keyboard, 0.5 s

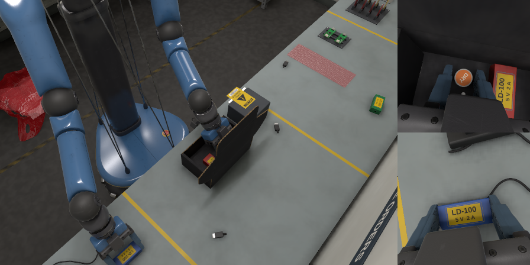R -211 951 182, 37 85 -37, -71 0 -70, 78. L 103 947 526, 46 79 -41, -67 0 -74, 37. Base. Camera 1774, 0 84 54, 100 0 0

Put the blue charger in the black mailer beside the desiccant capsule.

R> d18 r60 w37 q7 x6 L> a11 r72 w15
